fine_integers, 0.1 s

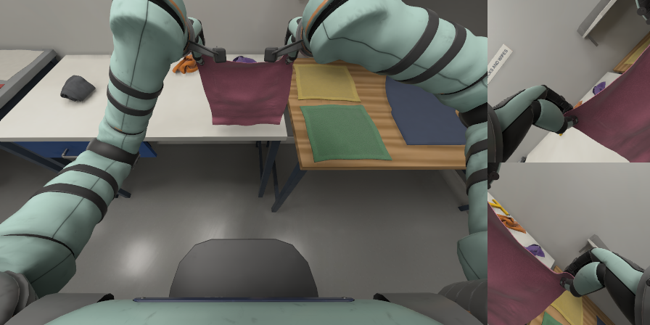R 563 -106 1093, 38 0 -93, 93 0 38, 0, tips 13 37 102, 17 46 104, 3 46 103. L 564 100 1091, 38 0 -93, -93 0 -38, 0, tips 13 -36 103, 17 -47 105, 4 -45 103. Base. Head 0 50. Camera 159 0 1305, 50 0 -87, 0 -100 0
56320,-10575,109257,20104,20063,3961,0,1274,3669,10196,1689,4642,10405,346,4640,10312,56413,10012,109134,-20057,20089,-3909,0,1274,-3597,10280,1697,-4689,10504,354,-4506,10330,0,0,0,-6,8727

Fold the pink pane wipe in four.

56251,-10611,107694,20108,20065,3958,0,1414,4497,9819,1668,3941,10131,355,4485,10246,56465,9986,107564,-20057,20091,-3907,0,1463,-4707,9807,1662,-3682,10112,357,-4505,10285,-15,0,0,-3,8726
